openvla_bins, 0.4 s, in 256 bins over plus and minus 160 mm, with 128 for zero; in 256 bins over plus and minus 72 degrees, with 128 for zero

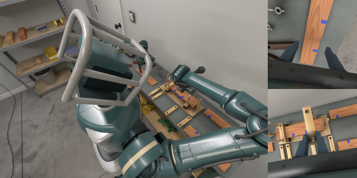R 298 5 671, 51 31 80, 54 61 -58, 21. L 88 -162 1010, 11 64 76, -84 47 -28, 70. Base. Camera 750, -11 -64 -76

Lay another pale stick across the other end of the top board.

143 132 134 128 128 128 0 128 128 128 128 128 128 162 128 128 128
